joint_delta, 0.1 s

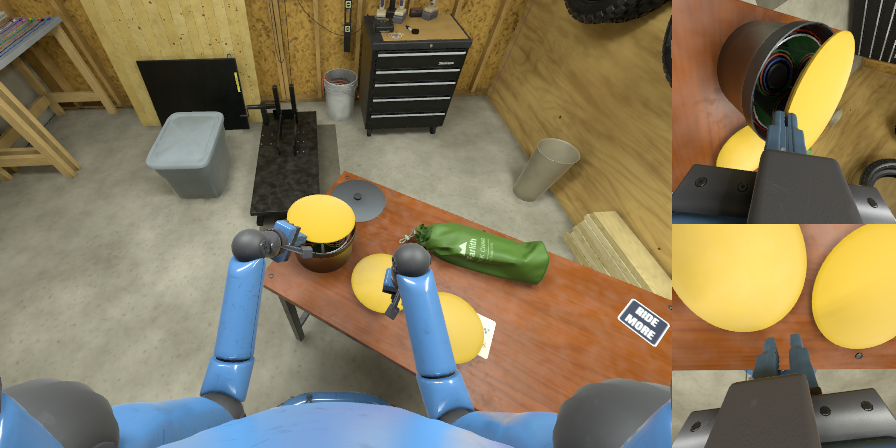R joints -11 -4 116 -5 -111 26, 401 -173 122, 3 -7 -100, -29 -95 6, 16. L joints -6 0 115 17 -76 67, 547 100 198, 58 -35 -74, 63 -39 68, 2. Torso joints 732. Base. Head 0 54. Camera 103 0 875, 59 0 -81, 0 -100 0

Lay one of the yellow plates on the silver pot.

R507452483431539358500 L501501499502498496498 B500500500
